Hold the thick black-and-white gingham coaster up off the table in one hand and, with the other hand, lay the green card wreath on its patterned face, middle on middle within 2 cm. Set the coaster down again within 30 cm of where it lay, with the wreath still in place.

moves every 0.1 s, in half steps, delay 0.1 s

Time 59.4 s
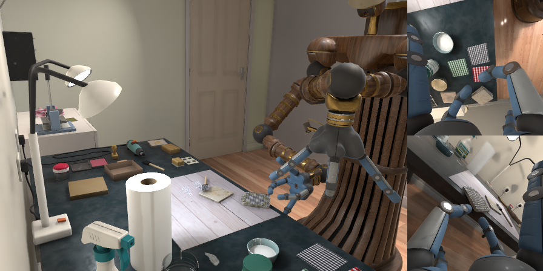C516 R571637523415510448448500585030t500475679i644500660m500524679r356500659e578608647 L579586428500600500539500592030t500524663i643500660m500475663r356500659e601534528

R467496481500500500500e469456468
R469496482e476464475
R471496486e481470481
R474494485e481464478
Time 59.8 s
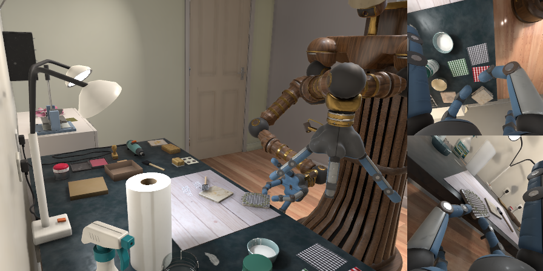C516 R564637519415510448448499585030t500475679i644500660m500524679r356500659e571599639 L580586428500600500539500592030t500524663i643500660m500475663r356500659e601534528

R475494486e483466479
R474494485e489478488
R475494486
R475494486
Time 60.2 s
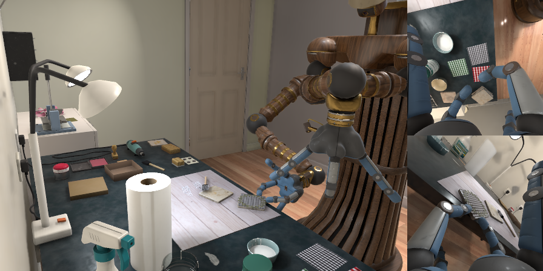C516 R558636515415510448448499585030t500475679i644500660m500525679r356500659e568593635 L580586428500600500539500592030t500524663i643500660m500475663r356500659e601533528

R476496489
R484496492
hold
hold
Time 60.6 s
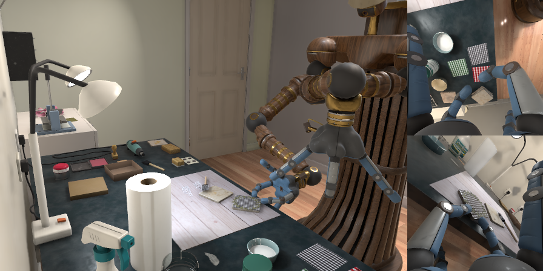C516 R553635512415510448448499585030t500475679i644500660m500525679r356500659e567591634 L579586428500600500539500592030t500524663i643500660m500475663r356500659e601533528

hold
R514498512
R530496520
R547490531
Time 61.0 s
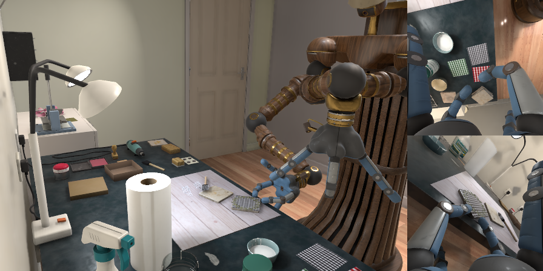C516 R555635513415510448448499585030t500475679i644500660m500525679r356500659e567591635 L579586428500600500539499592030t500524663i643500660m500475663r356500659e601533528

R557480537
R560472537
R555470533
R542476527
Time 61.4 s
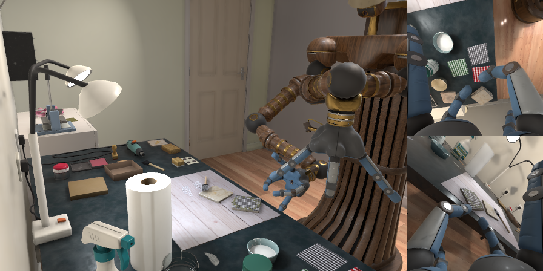C516 R567631521415511448447500585030t500475679i644500660m500525679r356500659e567592637 L580586428500600500539499592030t500524663i643500660m500475663r356500659e601533528

R528482519
R513490509
hold
R502498501
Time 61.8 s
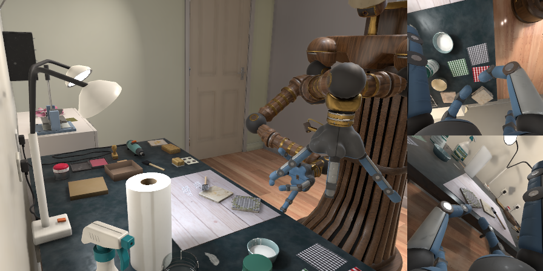C516 R572628524415510448448499585030t500475679i644500660m500525679r356500659e567593637 L580586428500600500539500592030t500524663i643500660m500475663r356500659e601533528

hold
hold
hold
hold
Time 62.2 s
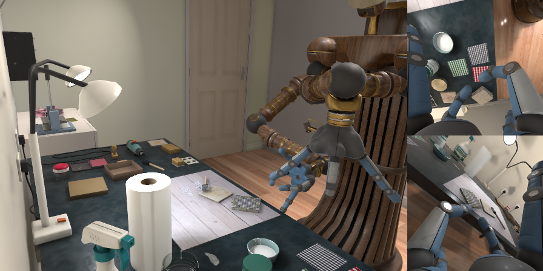C516 R572628524415510448448499585030t500475679i644500660m500525679r356500659e567593637 L580586428500600500539500592030t500524663i643500660m500475663r356500659e601533528

hold
hold
hold
hold
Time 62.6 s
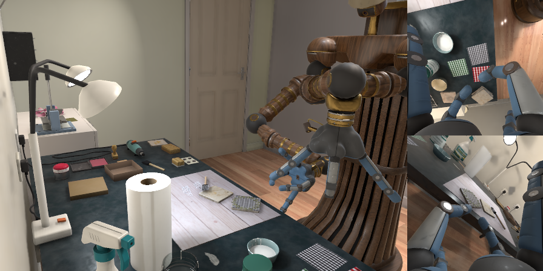C516 R572628524415510448448499585030t500475679i644500660m500525679r356500659e567593637 L580586428500600500539500592030t500524663i643500660m500475663r356500659e601533528

done
